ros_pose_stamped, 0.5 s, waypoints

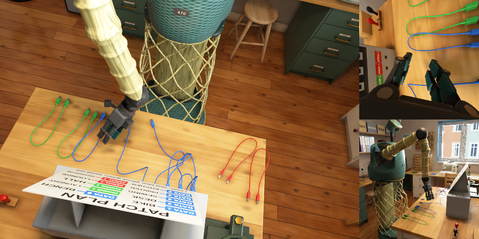R 629 -182 108, 41 -41 -82, -74 37 -56, 44. Base. Camera 1090 76 1146, -50 1 -86, -19 97 12
pose: {position: {x: 0.6290, y: -0.1820, z: 0.1085}, orientation: {x: -0.478, y: 0.824, z: -0.294, w: 0.076}}
gripper: {position: 0.0442}
base: {forward: 0.0000, left: 0.0000, turn_left: 0.000}

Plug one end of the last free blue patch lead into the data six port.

pose: {position: {x: 0.5804, y: -0.2165, z: 0.1050}, orientation: {x: -0.242, y: 0.954, z: -0.171, w: -0.050}}
